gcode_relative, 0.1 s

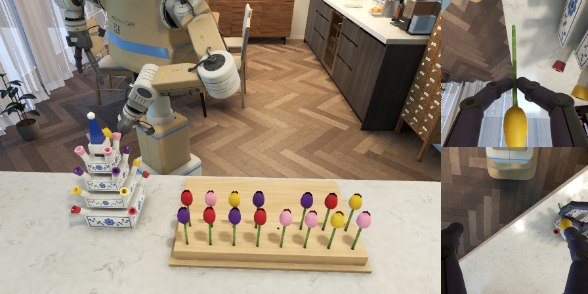R 283 37 340, 0 0 -100, 0 100 0, 126, tips 0 -74 146, 0 74 147. L 324 195 151, 31 -46 -83, 78 62 -5, 1, tips 0 9 147, 0 -8 147. Base. Camera 678 1019 714, -59 -57 -57, -69 73 0

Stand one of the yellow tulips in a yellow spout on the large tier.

T2 G91 G1 X11.8 Y-9.4 Z9.2 A2.7 B-0.7 C-3.0 S0.0
